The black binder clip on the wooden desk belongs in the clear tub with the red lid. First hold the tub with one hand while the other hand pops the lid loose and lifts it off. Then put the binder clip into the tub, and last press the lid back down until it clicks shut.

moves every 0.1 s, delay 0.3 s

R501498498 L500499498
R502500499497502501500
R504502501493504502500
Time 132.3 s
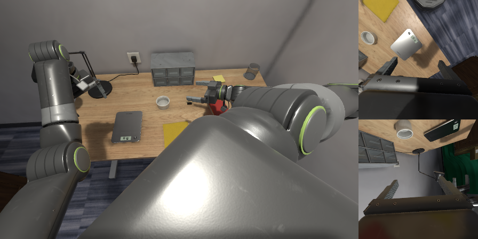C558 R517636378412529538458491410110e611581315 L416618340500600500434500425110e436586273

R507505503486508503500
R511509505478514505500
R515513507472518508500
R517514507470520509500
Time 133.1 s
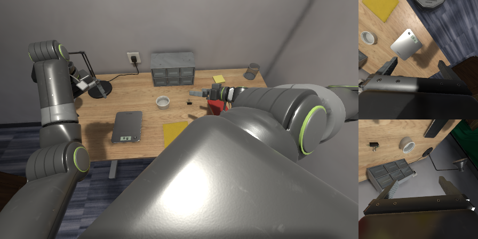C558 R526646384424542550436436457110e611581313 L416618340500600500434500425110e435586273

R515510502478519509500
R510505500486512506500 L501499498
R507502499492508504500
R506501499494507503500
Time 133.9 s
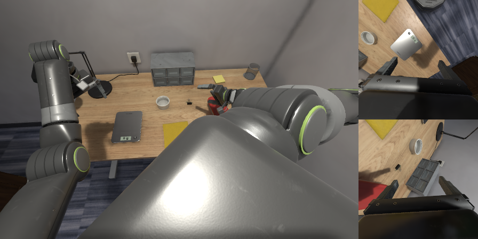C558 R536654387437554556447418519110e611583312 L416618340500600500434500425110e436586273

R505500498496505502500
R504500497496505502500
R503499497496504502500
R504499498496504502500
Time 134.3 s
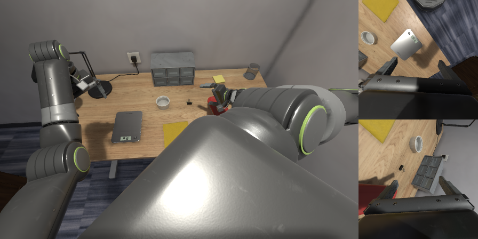C558 R537656387439555557452417529110e611583311 L416618340500600500434500425110e436586273

R504499498496504502500
R504500497496504502500
R504500497496504502500
R503499498497504502500
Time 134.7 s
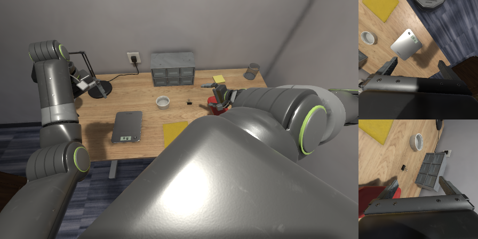C558 R539657388441557557457418538110e611583311 L416618340500600500434500425110e436586273

R503499498497504502500
R503499497496504502500
R503499497496505502500
R504499498496506503500
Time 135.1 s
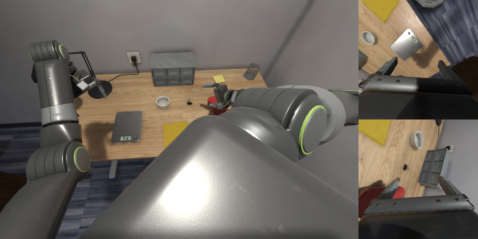C558 R540658388443558558463419545110e611583311 L416618340500600500434500425110e436586273

R510504498490514506500
R516509498482523511500
R519511498479527514500
R520511498479529514500
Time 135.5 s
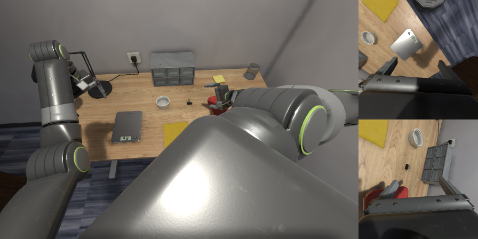C558 R543660388447561559474422558110e611583311 L416618340500600500434500425110e436586273

R520511497481530513500
R520511496482531513500
R519511496483531514500
R519511495483531514500
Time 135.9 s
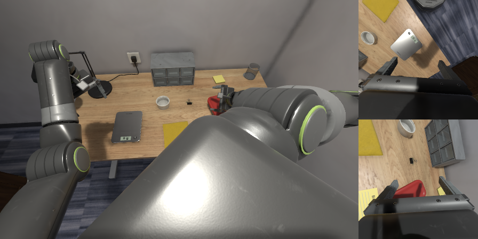C558 R551666388459570559520444580110e611583310 L416618340500600500434500425110e436586273

R518510495484532514500
R518510495486533513500
R517510494487532512500
R516508494488529511500
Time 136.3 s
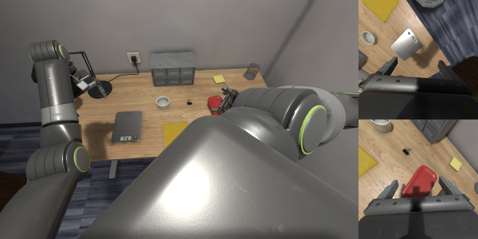C558 R560671387471577556567474569110e611584310 L416618340500600500434500425110e436586273

R512505495492522508500
R507502497496513505500
R503501498498506502500
R501500498499503501500
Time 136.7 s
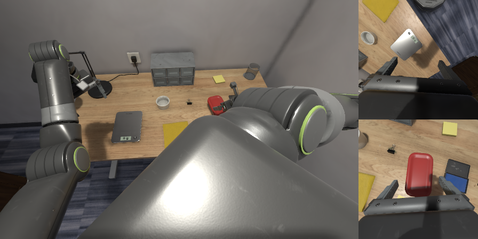C558 R567676385482583553593497536110e611585309 L416618340500600500434500425110e436586273

hold
hold
hold
hold
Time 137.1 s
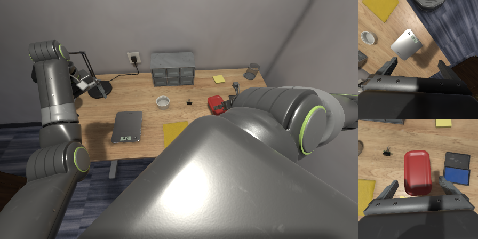C558 R568676385483584552595500530110e611585309 L416618340500600500434500425110e436586273

R500498498
R500497497
R500497497
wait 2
R497499507
R493500515500501500500
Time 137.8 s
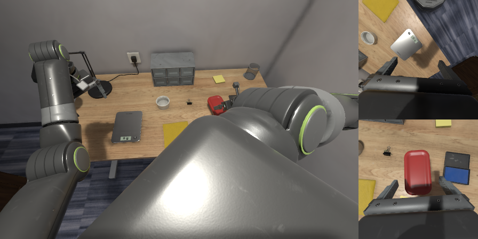C558 R568676385483584552595500530110e611585309 L416618340500600500434500425110e436586273

R491504520500502500500
R490510522500502500500
R492517519
R495521515
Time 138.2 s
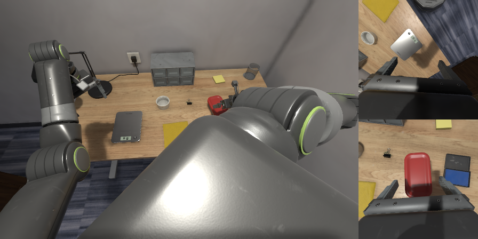C558 R566677389484584552596500529110e608589312 L416618340500600500434500425110e435586273

R496521512
R496519511
R497514508
R498508504
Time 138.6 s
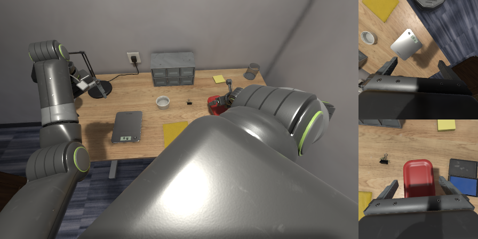C558 R563685398484584552596500528110e599600314 L416618340500600500434500425110e436586273

hold
hold
R501498498501500500460
R500499499500500500460
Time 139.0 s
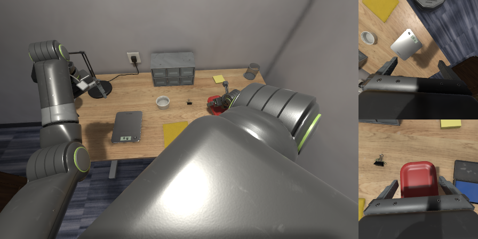C558 R562691401485584552596500528110e595605316 L416618340500600500434500425110e436586273

R499500499500500500460
hold
R500499499500500500460
R501498499500500500490
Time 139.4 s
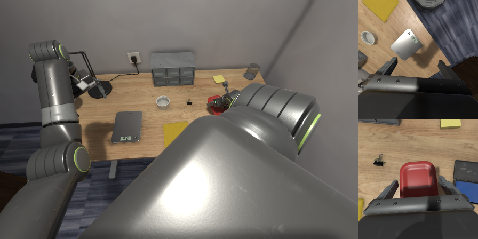C558 R561691402484584552596500528108e594605316 L416618340500600500434500425110e436586273

R501498499500500500490
R500498498500500500490
hold
hold
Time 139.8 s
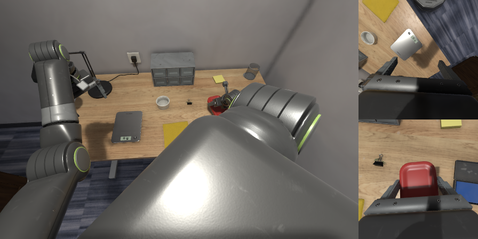C558 R562691402484584552596500528097e594605316 L416618340500600500434500425110e436586273

hold
hold
R500490499
R498481498500499499500 L500500498500500499500
R489477493498493497500 L498502496501499495500
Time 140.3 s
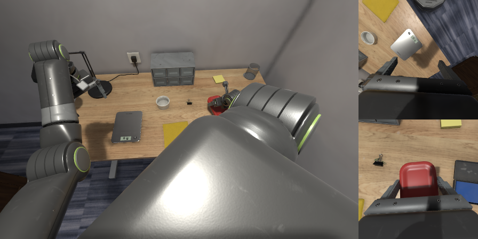C558 R562691402484584552596500528097e594605316 L416618340500600500434500425110e436586273

R478477487496486496500 L495506495502498490500
R466479482494478495500 L491512494502496481500
R459483478493473494500 L489516492503494473500
R455486476493471494500 L488518491503493470500
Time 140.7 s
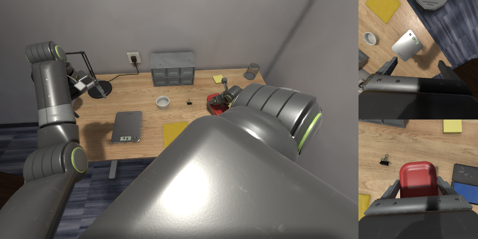C558 R554681398481587546590497543097e598599317 L415620339512599501436509424110e432586272

R455487476494470496500 L491520491503492469500
R456488475495470498500 L496520490503488470500
R457488474495471499500 L502520490502486472500
R456489473496473499500 L509523489501484474500
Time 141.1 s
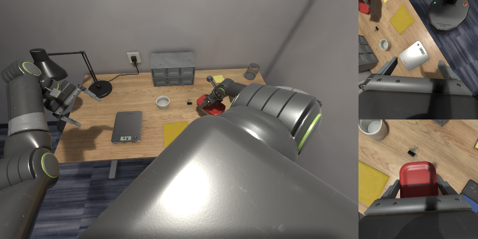C558 R538676390473592529567496574097e597599321 L411628337549587507452534419110e417583267

R456490472496474499500 L514525489500481476500
R456490471497474500500 L520529488498479477500
R455491471497474501500 L524530487497477478500
R455492470497476502500 L530531487496477477500
